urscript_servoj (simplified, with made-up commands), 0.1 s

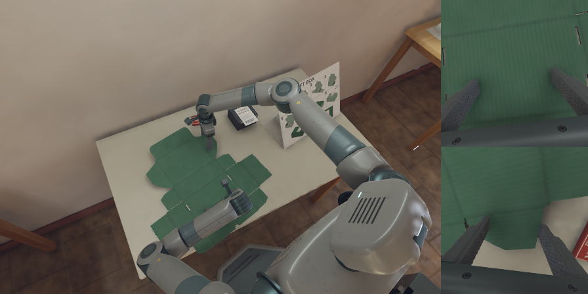R joints 86 16 -119 60 104 -63 -28, 726 -143 45, -4 2 -100, 94 -34 -4, 82. L joints 44 17 -88 122 20 -105 93, 450 -2 19, 43 0 -90, -1 -100 0, 122. Torso joints 769. Base. Camera 159 279 1149, 38 -35 -85, -62 -78 4
right: servoj([1.4962, 0.2709, -2.0710, 1.0467, 1.8199, -1.1004, -0.4944])
right: rq_move(91)
left: servoj([0.7750, 0.2941, -1.5291, 2.1239, 0.3495, -1.8249, 1.6149])
left: rq_move(13)
set_torso([0.769])
set_base([0.000, 0.000, 0.0000])

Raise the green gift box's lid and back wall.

right: servoj([1.5042, 0.2772, -2.0634, 1.0550, 1.8381, -1.1228, -0.5026])
right: rq_move(94)
left: servoj([0.7692, 0.2963, -1.5346, 2.1040, 0.3467, -1.8058, 1.6122])
left: rq_move(12)
set_torso([0.768])
set_base([0.000, 0.000, 0.0003])
